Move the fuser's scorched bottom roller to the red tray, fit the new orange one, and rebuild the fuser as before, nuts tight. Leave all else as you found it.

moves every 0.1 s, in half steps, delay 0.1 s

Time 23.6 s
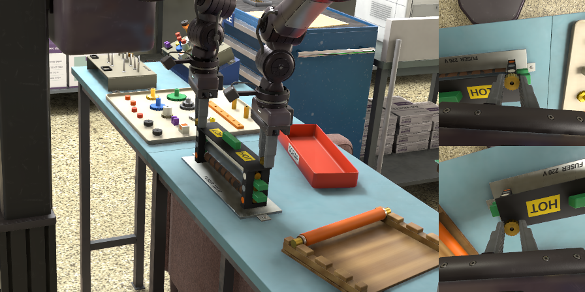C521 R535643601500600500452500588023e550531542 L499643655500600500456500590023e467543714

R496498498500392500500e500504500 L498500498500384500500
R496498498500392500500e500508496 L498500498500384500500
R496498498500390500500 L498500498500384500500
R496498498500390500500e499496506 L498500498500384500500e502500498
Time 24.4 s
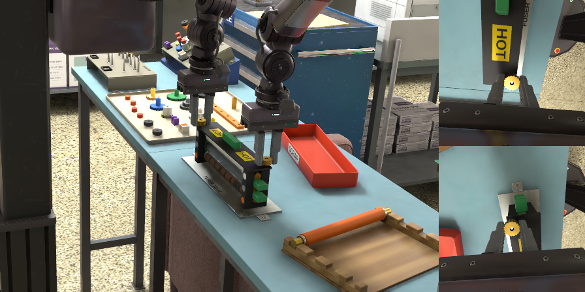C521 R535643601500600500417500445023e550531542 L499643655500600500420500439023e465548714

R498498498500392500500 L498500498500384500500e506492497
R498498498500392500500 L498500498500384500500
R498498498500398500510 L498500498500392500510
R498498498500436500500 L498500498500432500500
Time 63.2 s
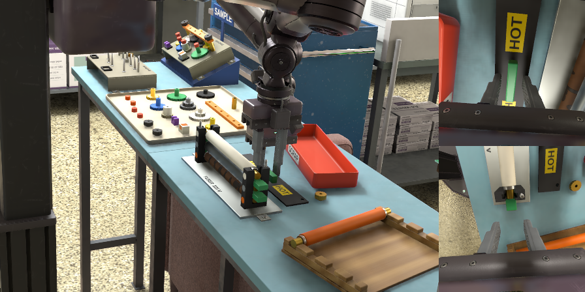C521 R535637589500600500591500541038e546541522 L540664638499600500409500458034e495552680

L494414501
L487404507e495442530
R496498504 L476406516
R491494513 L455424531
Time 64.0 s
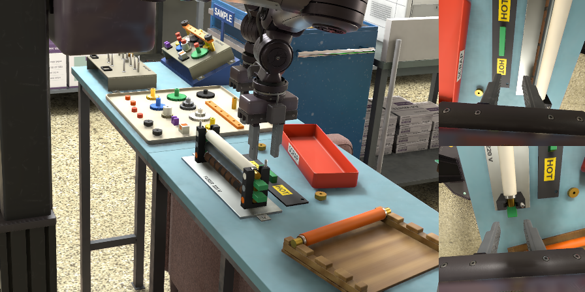C521 R531636596500600500591500541038e549539534 L524636649500600500409500458038e481536704

R464498579 L415502560
R462500580 L418504554
R460500580e497492602 L424502551
R462506576e489488603 L442502538500500500500
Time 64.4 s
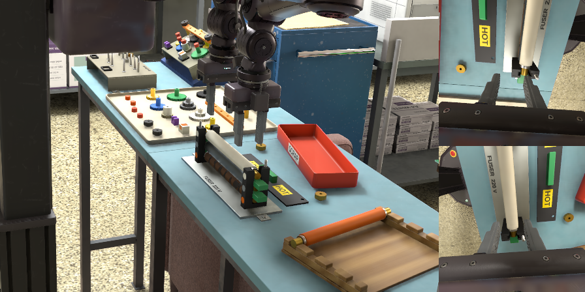C521 R523636614500600500591500541038e550539555 L506637662500600500409500458038e464535716

R467518571e485506587 L463500524
R477540548 L481500510
R490556523
R498550504
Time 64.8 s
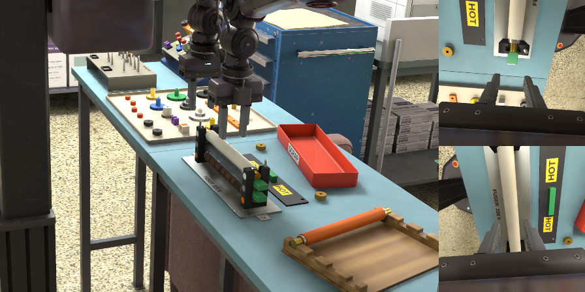C521 R517640627500600499591500541038e548541568 L499637667500600500409500458038e459535719

R498536496
R498526496
R498518498
R496510498 L498498500
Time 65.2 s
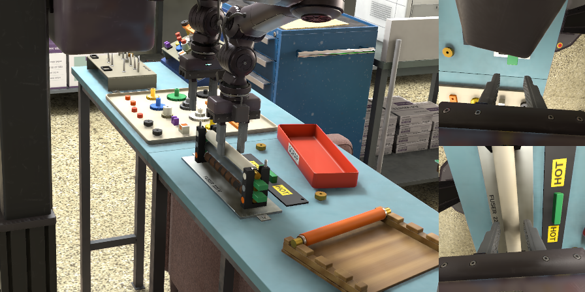C521 R517650628500600500591500541038e546547570 L499637666500600500409500458038e459535718

R498502498
hold
R500498498500500500479
hold
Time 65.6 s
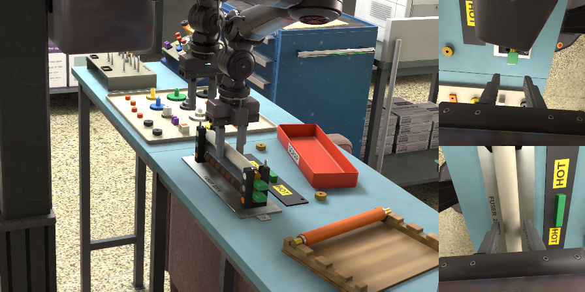C521 R517651628500600500591500541038e546547570 L499637667500600500409500458038e459535719

hold
hold
hold
hold
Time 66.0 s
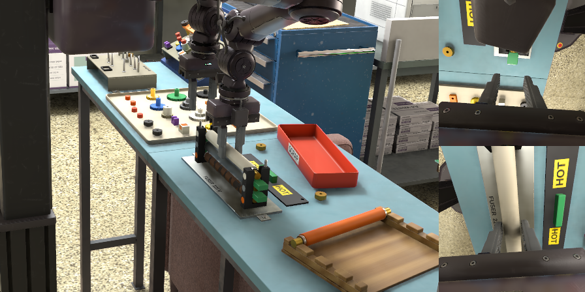C521 R517651628500600500591500541025e546547570 L499637667500600500409500458038e459535718

hold
hold
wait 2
R501498494 L500498496
hold
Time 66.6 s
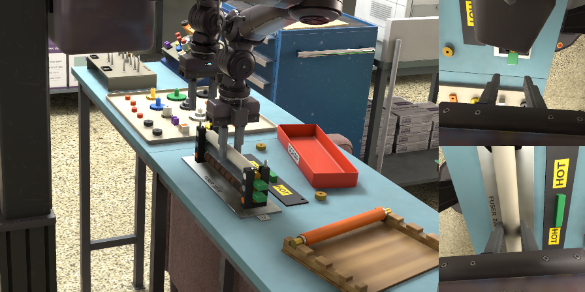C521 R517651628500600500591500541025e546547570 L499637667500600500409500458038e459535718

hold
L498498496
hold
R500496496
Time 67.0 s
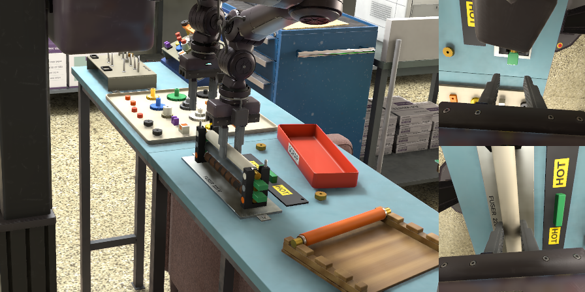C521 R517651628500600500591500541025e546547570 L499637666500600500409500458038e459535718

R500482496
R500464496
R499450494
R501442492500498500500
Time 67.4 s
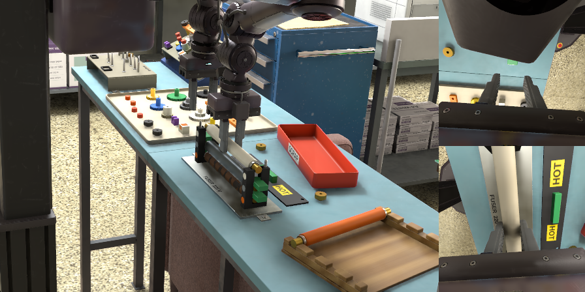C521 R517645628500600500591500541025e547544568 L499637667500600500409500458038e459535718

R510438485500494500500e508458483
R521444472500488500500
R539466452500470500500
R557488432500454500500
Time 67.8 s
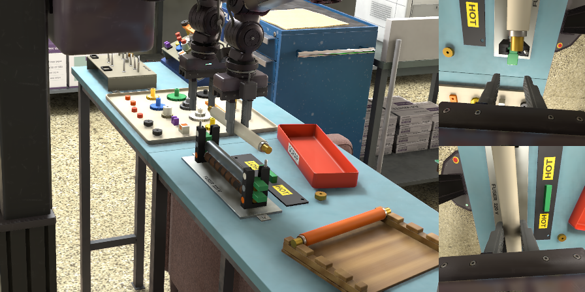C521 R522634622500600500585500552025e550535560 L499637667500600500409500458038e459535718

R568498423500448500500
R569498419500448500500e501474414
R569498419500448500500e494474419
R569498421500448500500e490478425
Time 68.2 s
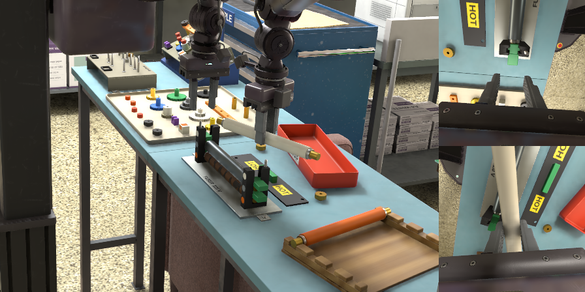C521 R538634605500600500558500581025e550530541 L500637666500600500409500458038e459535718

R569498421498448500500
R569498421498448498500
R569498421500448498500
R571496421500448500500e477506431
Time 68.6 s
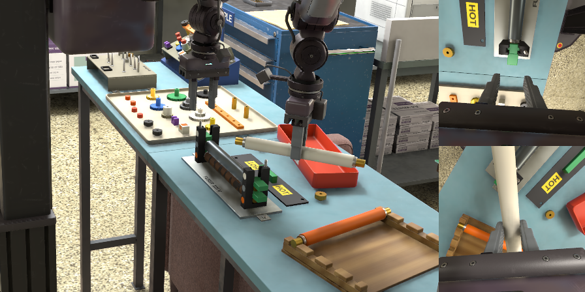C521 R554634588500600500522500597025e546527524 L499637666500600500409500458038e459535718

R568498423500448500500e478518441
R569498421500448500500e477514447
R571498421500448498500
R568498423498446498500
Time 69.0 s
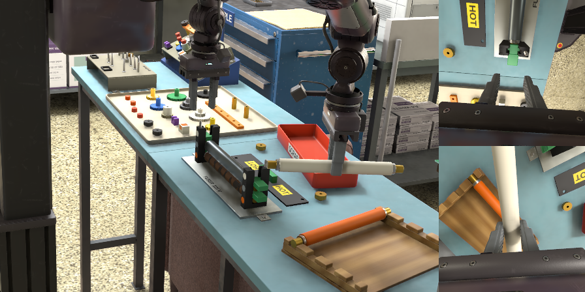C521 R570634570500600500483500599025e541529511 L500637666500600500409500458038e459535718

R566498426498442498500e488506479
R562506428500440500500
R555528435500452500500
R546550448498470500500e511532511
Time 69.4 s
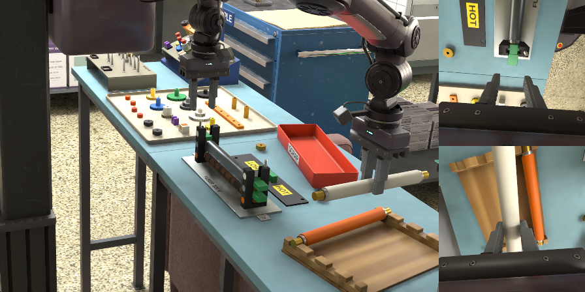C521 R585637554500600500445500584025e539531508 L500637666500600500409500458038e459535718

R527572469498486498500e512544521
R509582487500496498500e517538528
R500566498
R496540502
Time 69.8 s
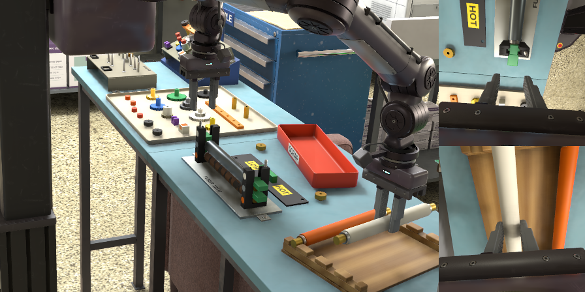C521 R589653550500600500440500580025e542539512 L500637666500600500409500458038e459535718

R496518502
hold
hold
hold
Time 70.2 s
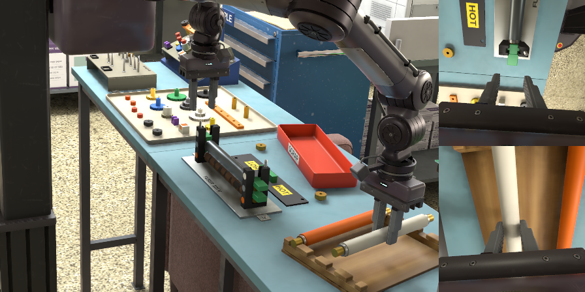C521 R589656550500600500440500580025e542540513 L500637666500600500409500458038e459535718

R498496502500498500500
hold
R498502502502500498500
R497512506505500494500
R497518506505500492500
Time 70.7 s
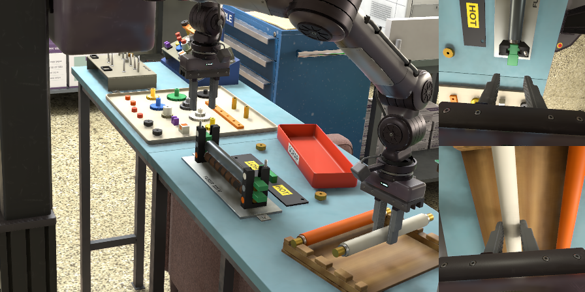C521 R589657550501600501440500580025e542541512 L500637666500600500409500458038e459535718

R498520502505500494500
R498518500
R496512500
R494508499498500502500
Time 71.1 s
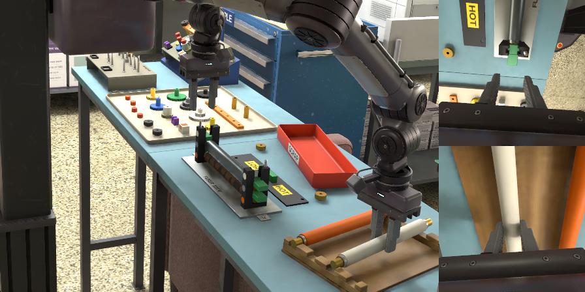C521 R589661551504600504440500580025e541543512 L500637666500600500409500458038e459535718

R492506497496500504500
R494504497496500504500
R496502500496500504500
R498502502498500504514
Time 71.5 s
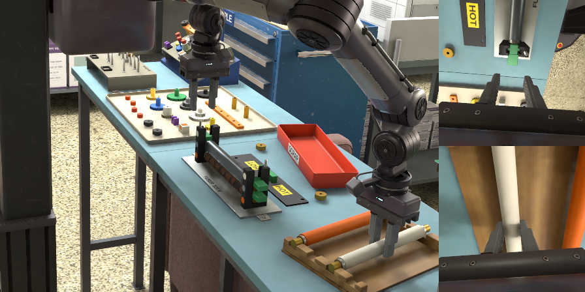C521 R588663550502600501440500580025e543544515 L500637666500600500409500458038e459535718

hold
R496498500
hold
hold
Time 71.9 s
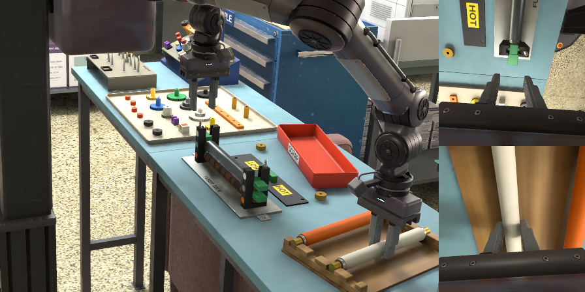C521 R588664550500600500440500580039e543544516 L500637666500600500409500458038e459535718

hold
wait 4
R496498502
hold
hold
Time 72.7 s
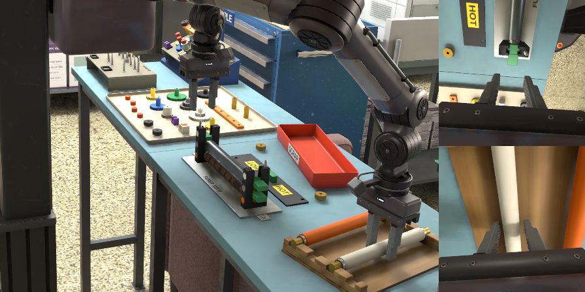C521 R588664550500600500440500580039e543544516 L500637666500600500409500458038e459535718

hold
R498480502 L501508488
R496458502 L506522479
R496434502 L506540481
R491416505 L503556486
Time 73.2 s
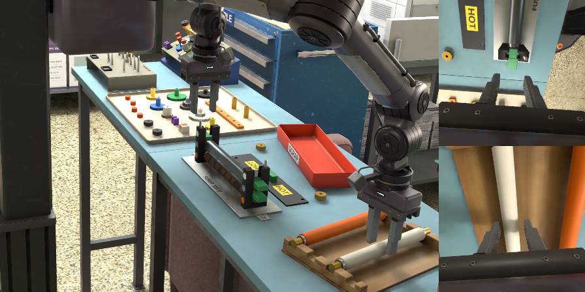C521 R588658551500600500440500580039e542540512 L501640663500600500409500458038e463538716

R478410516 L499552494
R463416528498506502500 L496540500
R452436537498534502500 L496528502
R446460541500562500500e496490496 L498520502e506508497
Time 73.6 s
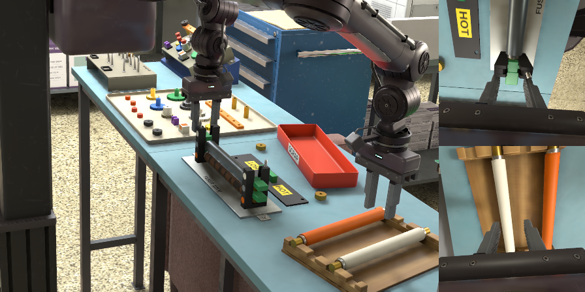C521 R583639555500600500444500583039e538534506 L501651662500600500409500458038e466544714

R435480550500578500500 L498512500e509500495
R426490557500582502500 Le504498498
R419496562500580500500
R417498562500578500500
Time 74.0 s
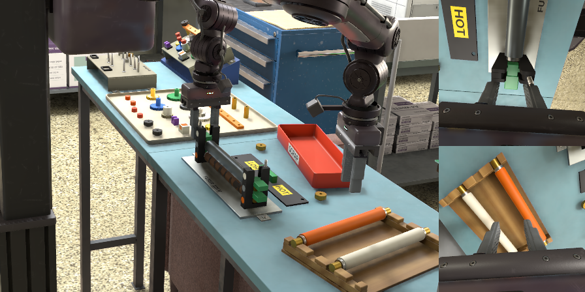C521 R568635566500600500499500600039e539535507 L501653662500600500409500458038e467544714

R417498564500576500500
R417500564500576502500
R417500564502576500500
R419500562500576500500e526514555
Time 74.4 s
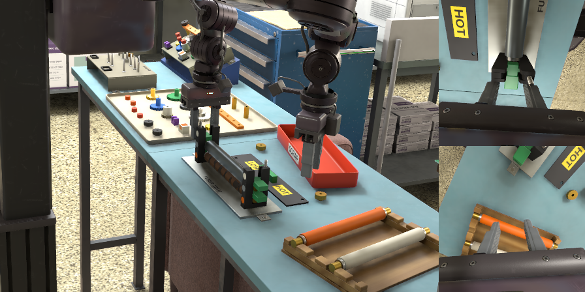C521 R550636580500600500554500584039e543538514 L501653662500600500409500458038e467544714

R424502556500578500500e526514559
R435510550500574500500e523518555
R452538535502548500500
R470564521 L498498500
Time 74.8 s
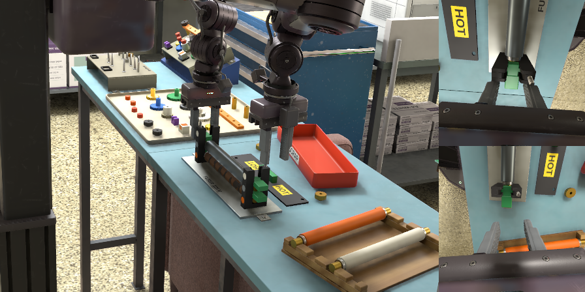C521 R535638592500600500589500545039e547543525 L501653662500600500409500458038e466544714

R485562509
R494550501
R498536498500500500500
R498522498500500500473 L498498500500500500474
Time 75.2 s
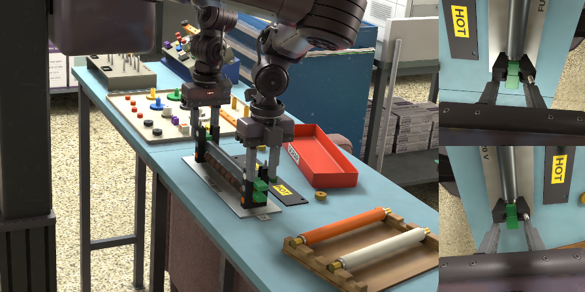C521 R532651593500600500591500542039e547549529 L501653662500600500409500458038e466544714

R498510500
R498502500 L498500500
hold
hold
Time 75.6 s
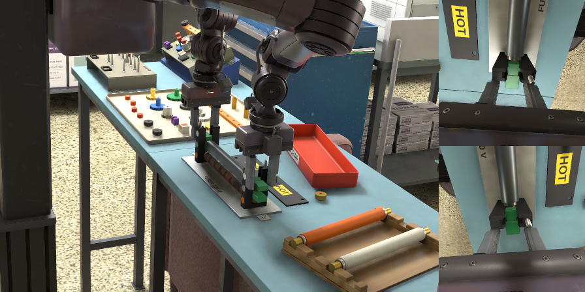C521 R533653594500600500591500542033e547550529 L501653662500600500409500458032e466544714

hold
hold
hold
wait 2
R498484498 L498482498
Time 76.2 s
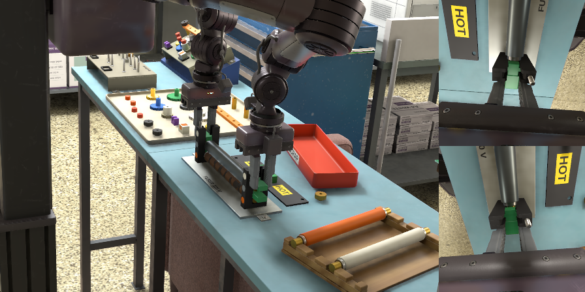C521 R533653593500600500591500542021e547550529 L501653662500600500409500458021e466544714

R498466498 L498464498
R498452498 L496454500
R502448498 L500448502
R520446502e502470496 L515446514
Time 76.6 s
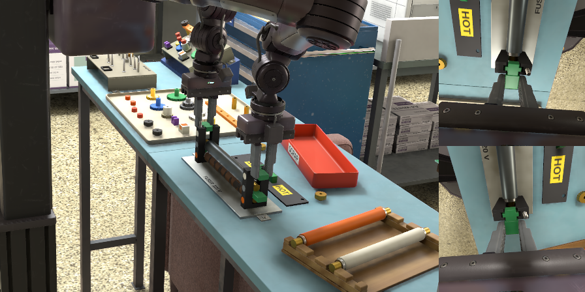C521 R533644593500600500591500542021e547546527 L502644662500600500409500458021e464539716

R542450506e502468496 L533450528
R569470509e504474504 L553470548
R589494511 L566492561
R593514512 L570514564e517498492
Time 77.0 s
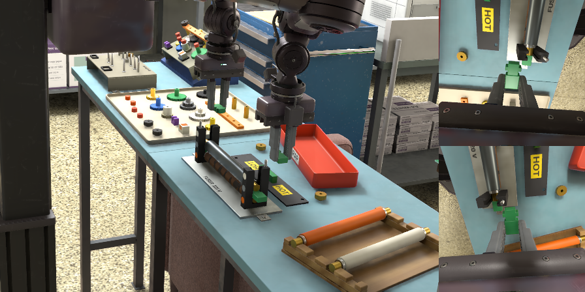C521 R547637595500600500591500542021e548541527 L512637672500600500409500458021e463535716

R585530511 L564532557
R564556505 L548556543
R542576502 L529578529
R522584500 L514586516
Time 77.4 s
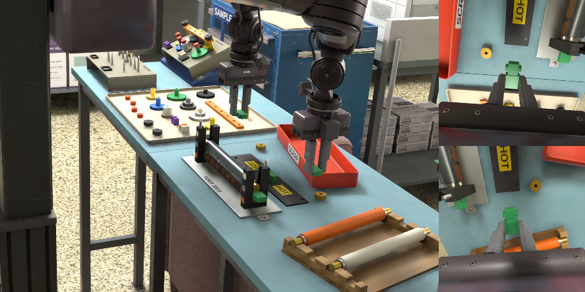C521 R563649597499600500591501542021e549545533 L524649682499600500409499458021e469540713

R506582501 L504584504
R498566500 L498566500
R496548498 L496546500e518524484
R498530498e500516518 L498530498
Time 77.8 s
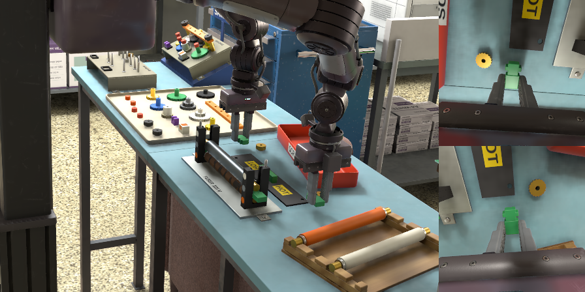C521 R564664597500600500591500542021e548553537 L525665683500600500409500458021e472548709

R498522498500500500517 L498522498500500500517
R498510500 L498512498
hold
hold
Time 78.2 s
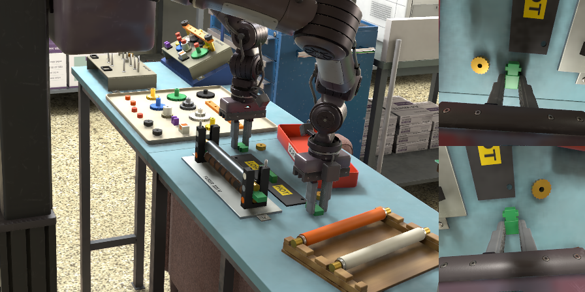C521 R564667597500600500591500542033e548554539 L525668683500600500409500458021e474549708

hold
hold
hold
hold
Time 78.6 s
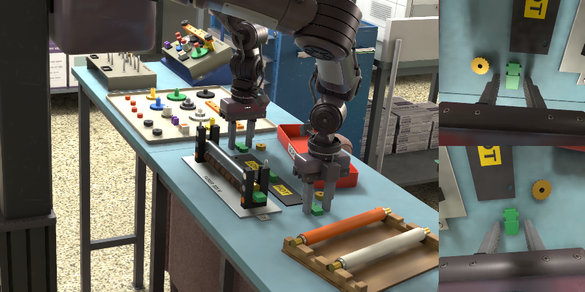C521 R564667597500600500591500542038e548554539 L525668683500600500409500458038e474550708

hold
hold
L496498502
hold
hold
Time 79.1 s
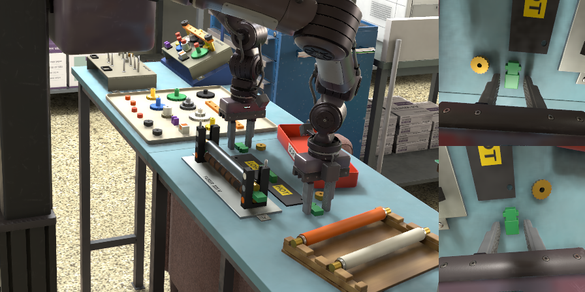C521 R564667597500600500591500542038e548554539 L525668683500600500409500458038e473550708

R498498500
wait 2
R498482500 L498478500
R498460500 L498454500
R498434498 L498426500
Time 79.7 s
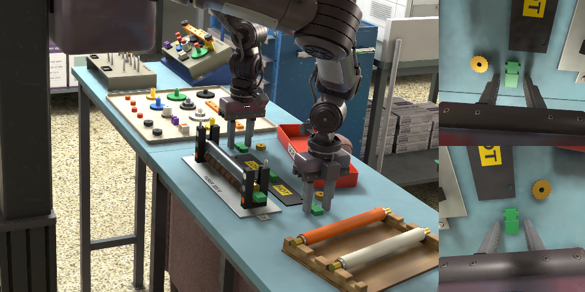C521 R564666597500600500591500542038e548554538 L525666683500600500409500458038e473549709

R494418497 L494406497
R485406507 L485396490
R472408515e505458494 L472402481e476450520
R453422529e507466513 L447428466e472462519
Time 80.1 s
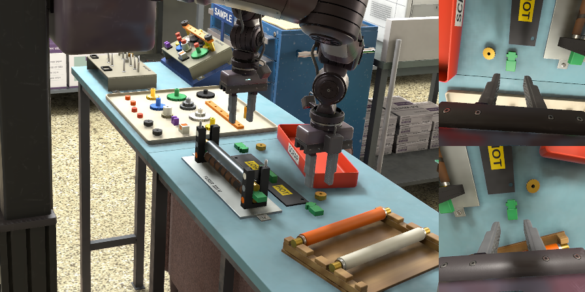C521 R562646598500600500591500542038e549543533 L523644682500600500409500458038e466536715

R435442542500500500503e507480529 L425458452e470478517
R422466550e508492543 L415484445500500500500
R416484556e508490559 L415498447
R414496555e507492571 L434504457
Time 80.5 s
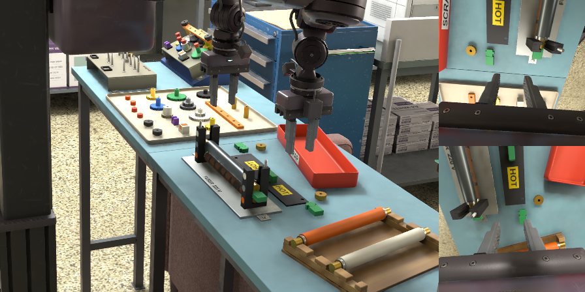C521 R548636608500600500591500542041e550540541 L507636672501600500409501458038e460533718

R414500555e502500577 L459502472
R414500553e500490578 L479500486
R416502554e493494584 L493498493
R421518548e488516579 L496500498
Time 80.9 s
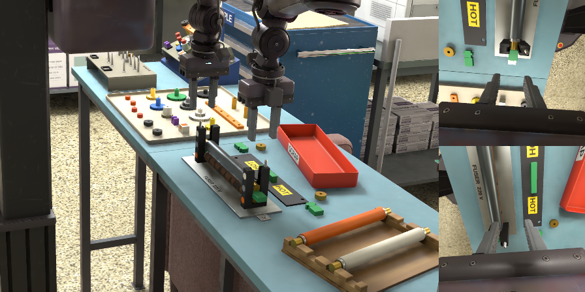C521 R529636620500600500591500542041e550539558 L499637666500600500409500458038e459535719

R431534543
R457564524
R485578507
R498570498
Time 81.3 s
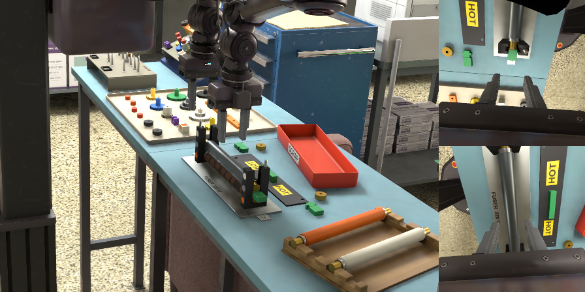C521 R517646628500600500591500542041e547547569 L499637667500600500409500458038e459535718

R500550496
R498534498
R498522498
R498510498
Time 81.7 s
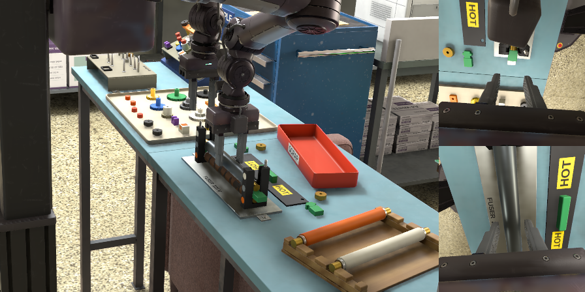C521 R517657628500600500591500542041e545553570 L499637666500600500409500458038e459534718

hold
hold
R500498496500500500477
hold
